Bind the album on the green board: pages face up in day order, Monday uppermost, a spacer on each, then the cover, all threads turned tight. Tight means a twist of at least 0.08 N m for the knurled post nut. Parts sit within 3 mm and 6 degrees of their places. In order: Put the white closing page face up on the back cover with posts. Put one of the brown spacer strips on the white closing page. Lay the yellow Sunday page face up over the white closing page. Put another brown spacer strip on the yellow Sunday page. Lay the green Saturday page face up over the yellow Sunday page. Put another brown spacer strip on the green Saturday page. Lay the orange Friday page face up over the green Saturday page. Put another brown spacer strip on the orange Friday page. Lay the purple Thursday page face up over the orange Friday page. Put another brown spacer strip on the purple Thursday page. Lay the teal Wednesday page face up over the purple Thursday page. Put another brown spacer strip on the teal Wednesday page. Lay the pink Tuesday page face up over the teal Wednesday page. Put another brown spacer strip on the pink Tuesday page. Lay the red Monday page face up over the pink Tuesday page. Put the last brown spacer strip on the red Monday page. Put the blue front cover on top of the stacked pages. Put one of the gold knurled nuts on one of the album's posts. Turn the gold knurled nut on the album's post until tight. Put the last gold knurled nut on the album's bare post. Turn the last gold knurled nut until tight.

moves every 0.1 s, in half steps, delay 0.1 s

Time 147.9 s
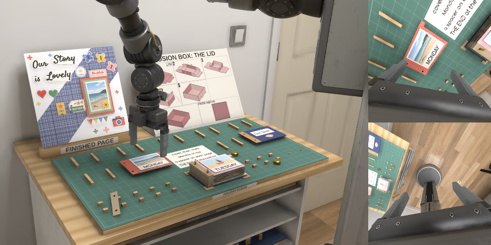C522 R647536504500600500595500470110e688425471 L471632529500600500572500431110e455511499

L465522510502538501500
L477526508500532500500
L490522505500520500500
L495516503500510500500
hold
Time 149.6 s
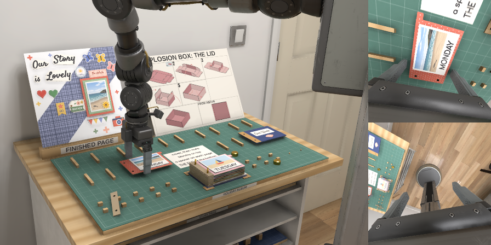C522 R647536504500600500595500470110e688425471 L465646532500600500554499416110e458520507

hold
L500500500500500500478
hold
hold
hold
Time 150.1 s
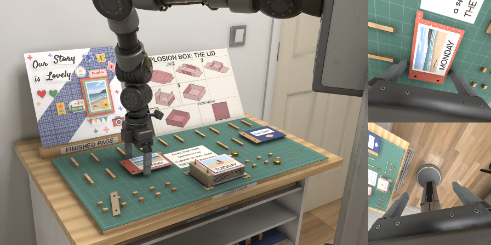C522 R647536504500600500595500470110e688425471 L465647532500600500554499416110e458520507

hold
hold
hold
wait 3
L500488500
L502472501
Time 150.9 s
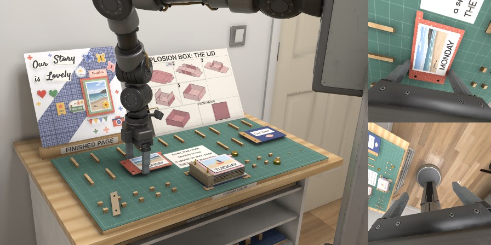C522 R647536504500600500595500470110e688425471 L465646532500600500554499416093e458520506

L506450500
L518436495
L538436491
L562448488
L584470484500500500500
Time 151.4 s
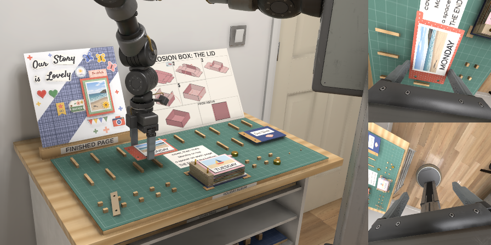C522 R647536504500600500595500470110e688425471 L473632530500600500554500416093e455511500

L600486480
L607496478
L607500478500498500500
L609500477
L607500478
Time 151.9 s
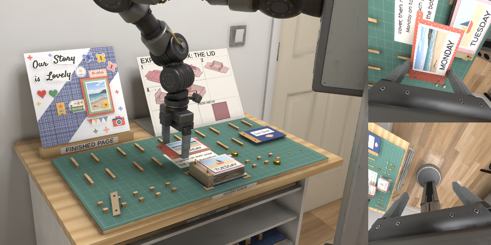C522 R647536504500600500595500470110e688425471 L499630525500600500555500417093e458517507

L600502480e529550561
L587506483e535548563
L564510490e531542549
L538516491
L518516495
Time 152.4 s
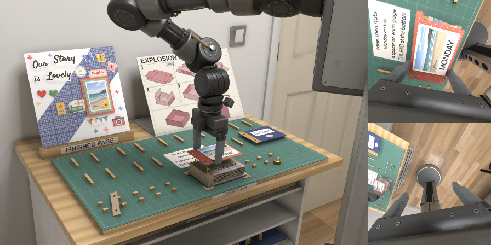C522 R647536504500600500595500470110e688425472 L518632521500600500555500417093e465529519

L505512497
hold
L500502500
hold
hold
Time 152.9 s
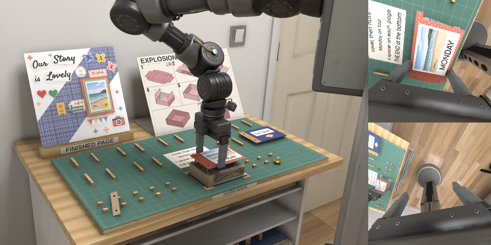C522 R647536504500600500595500470110e688425471 L519634521500600500555500417093e466530520

hold
L500502500
L500506500
L500510500
L501512498
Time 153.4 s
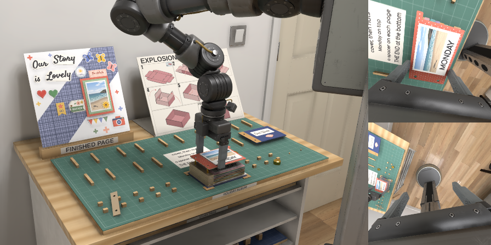C522 R647536504500600500595500470110e688425471 L519635521500600500555500417093e466531520

L502516499
L500518500
L500516500
L500512500500500500516
hold
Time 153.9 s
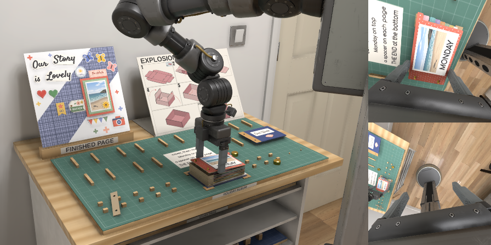C522 R647536504500600500595500470110e688425472 L519639521500600500555500417098e467533521

hold
hold
L500498500
hold
hold
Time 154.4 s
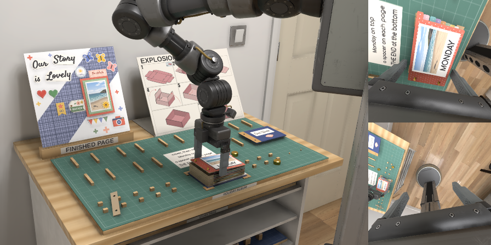C522 R647536504500600500595500470110e688425471 L519639521500600500555500417109e467533521

hold
hold
L500496500496500507500
L500490500492500512479
L502492501493500510500
L502496501
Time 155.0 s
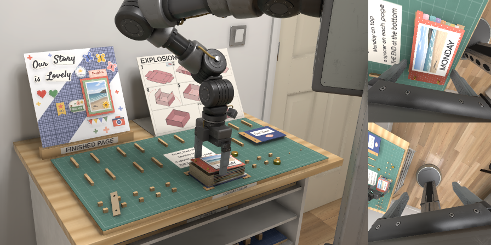C522 R647536504500600500595500470110e688425471 L519638521495600497555500417109e470535525

hold
hold
hold
L500500500500500500495
L500500500
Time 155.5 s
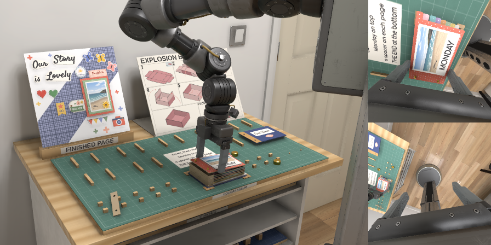C522 R647536504500600500595500470110e688425471 L519638521494600496555500417093e470535525

L498500499
L498502499502500499500
L498504499504500495500
L499506498505500491500
L501506498507500492517
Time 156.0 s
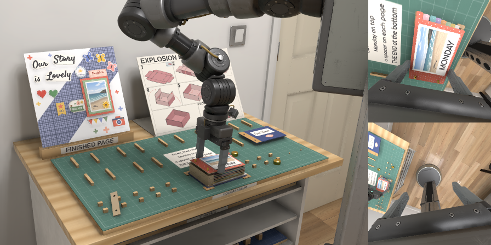C522 R647536504500600500595500470110e688425472 L519639521496600497555500417093e468534522

L500504500506500494500
hold
hold
hold
hold
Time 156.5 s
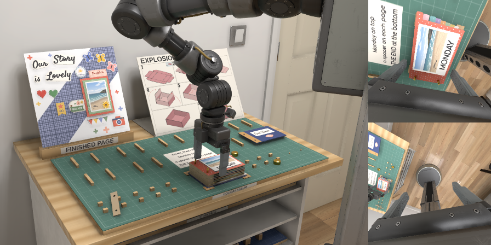C522 R647536504500600500595500470110e688425471 L519639521500600500555500417110e467533520

hold
L499488498
L495474496500502500500
L481460488500506500500
L462458474500508500500
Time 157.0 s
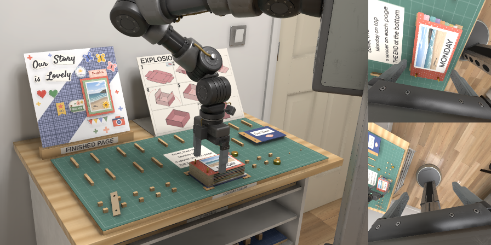C522 R647536504500600500595500470110e688425471 L517635520500600500554500416110e465530518

L437468454500512500500
L418486441498514499500
L405496435500514500500
L402500437500514500500
L406500438500514500500
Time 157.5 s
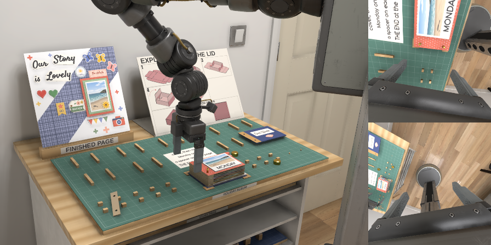C522 R647536504500600500595500470110e688425472 L497631506500600500544500410110e456512500

L408500438500516500500e487442446
L408498438500516500500e491452447
L407498436500514500500e496460459
L405500435500514500500e499470470
L405504435500514500500e501482490
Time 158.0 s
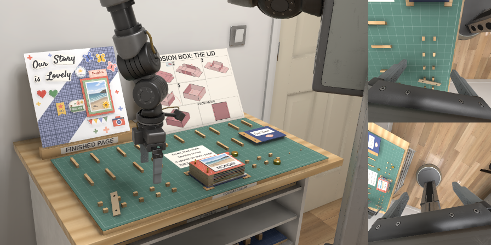C522 R647536504500600500595500470110e688425471 L473631490500600499532500405110e454501489

L414512445500514500500e502500513
L429520451500512500500e503520530
L452526466500508500500e503532537
L474528482500506500500e503538530
L490524493e502534520
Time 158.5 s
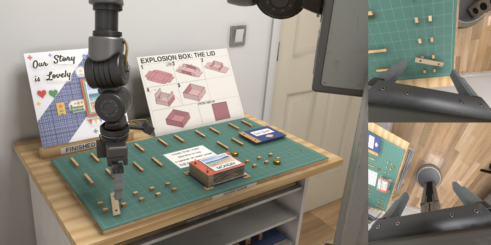C522 R647536504500600500595500470110e688425471 L457636480500600500523500403110e454505495

L497516497e502522513
L501506498
hold
L502500501
hold
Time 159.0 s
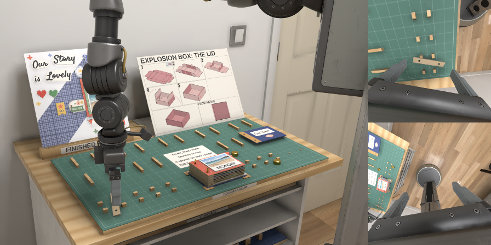C522 R647536504500600500595500470110e688425471 L456638479500600500522500403110e455508497

hold
L500512500
L502526501
L502540501
L500546500
L500538500
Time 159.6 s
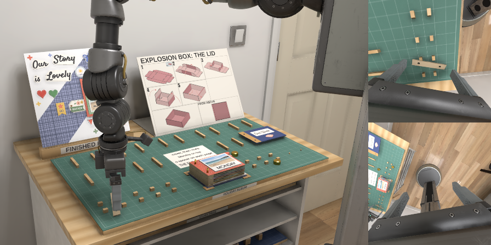C522 R647536504500600500595500470110e688425471 L457644479500600500522500403110e455516499

L500524500
L500510500
hold
hold
L500500500500502500478
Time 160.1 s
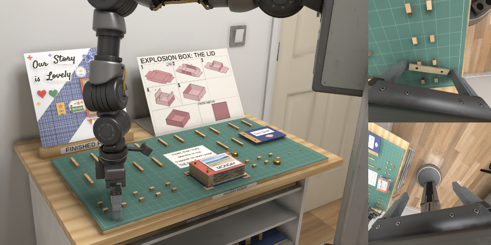C522 R647536504500600500595500470110e688425471 L457648479500600500522500403110e456519500

hold
hold
hold
hold
hold
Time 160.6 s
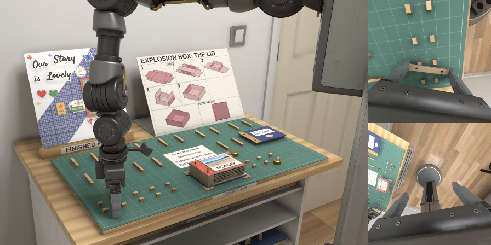C522 R647536504500600500595500470110e688425471 L457648479500600500522500402093e456519500

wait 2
L500490500
L500480500500498500500
L495476503500488500500
L491480508500478500500
L486492510500470500500
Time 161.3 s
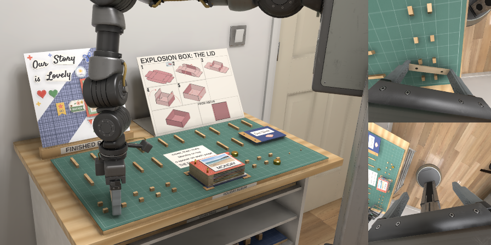C522 R647536504500600500595500470110e688425471 L456645480500600500527500404093e455515499

L486504512500470500500
L489514509500474500500
L494520505500484500500
L500518500500492500500
L502512499500498500517
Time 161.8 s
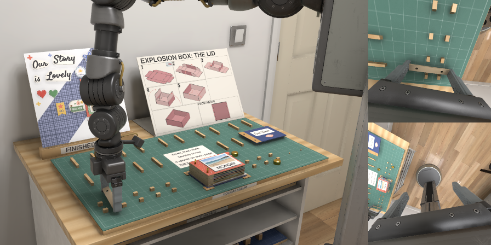C522 R647536504500600500595500470110e688425471 L453647482500600500546500411093e456518500

hold
L500502500
hold
hold
hold
L502500501500496500500
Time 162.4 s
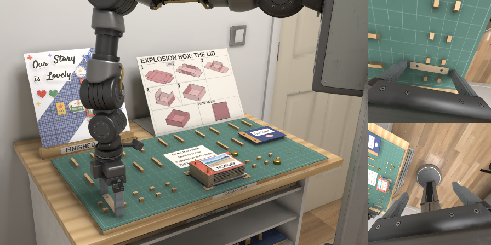C522 R647536504500600500595500470110e688425471 L453648482500600500546500411110e456519500

L502500501500492500478
hold
hold
L500500500
hold
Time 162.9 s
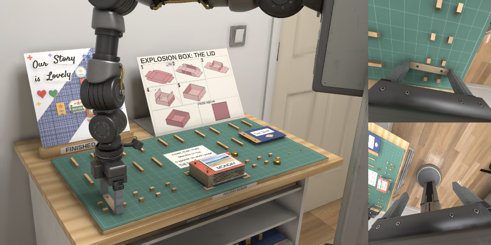C522 R647536504500600500595500470110e688425471 L454648482500600500549500413094e456519500

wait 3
L500488500
L502472501
L505446504
L516430509500498500500
L532428518
L552442528500498500500
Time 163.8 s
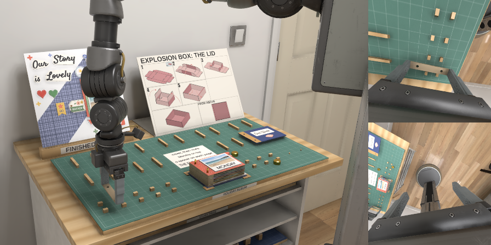C522 R647536504500600500595500470110e688425471 L456637483500600500550500413094e455504496

L573464541500498500500
L587484552500496500500
L595496558
L597500559501496498500
L599500559
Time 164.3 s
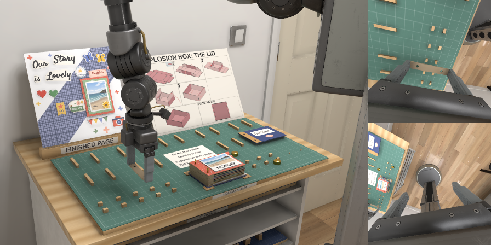C522 R647536504500600500595500470110e688425471 L476631495500600500552500415094e455502497

L601500558500498500500
L600500558500498500500
L598500557500496500500
L592502555
L581504550
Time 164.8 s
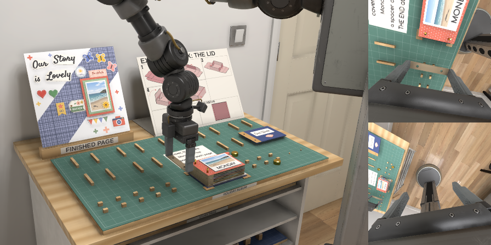C522 R647536504500600500595500470110e688425471 L501631510500600501554500416094e457517505

L560508535498498499500
L541512523
L518514510
L506512502
L499506498
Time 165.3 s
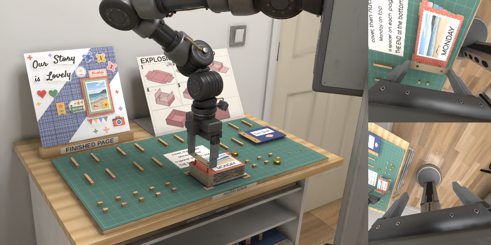C522 R647536504500600500595500470110e688425471 L513633517500600500555499417094e461527511

hold
hold
hold
L500504500
L500506500
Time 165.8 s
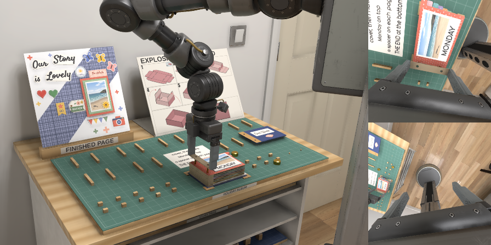C522 R647536504500600500595500470110e688425471 L512634517500600500555499417094e461527511

L500510500
L502512501
L502516499
L501516498
L500512500
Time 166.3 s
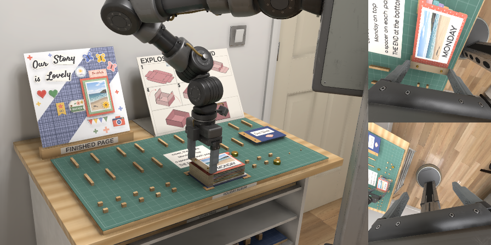C522 R647536504500600500595500470110e688425471 L513637516501600500555499417094e462530512

L500508500502500501516
L500504500
hold
hold
hold
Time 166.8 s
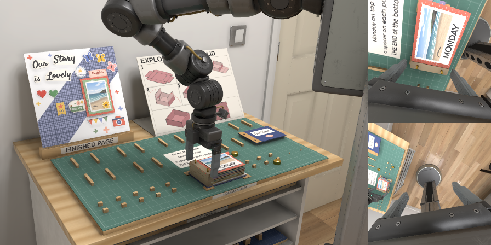C522 R647536504500600500595500470110e688425471 L512639517500600500555500417110e462530512

hold
L500488500
L503474503
L510462514
L520462529
L536474555
L549490573
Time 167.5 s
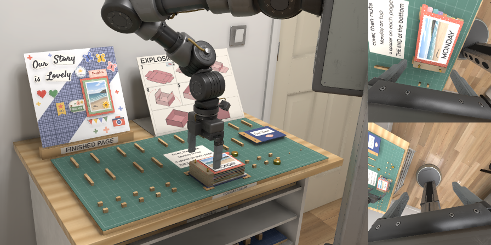C522 R647536504500600500595500470110e688425471 L515631521500600501555500417110e463530515

L557498588
L559500593e558542572
L563500595
L564500593
L564500593e568514573
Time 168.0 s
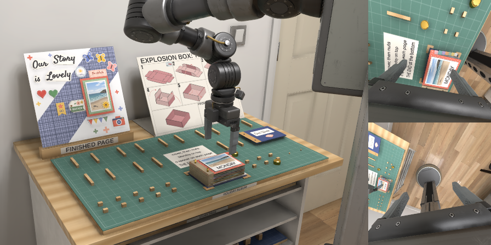C522 R647536504500600500595500470110e688425471 L530631543501600500555500417110e477540532

L560500591499502502500e571498576
L563498596e575492575
L563500595e575488569
L561500594e576492561
L561498594e576496552
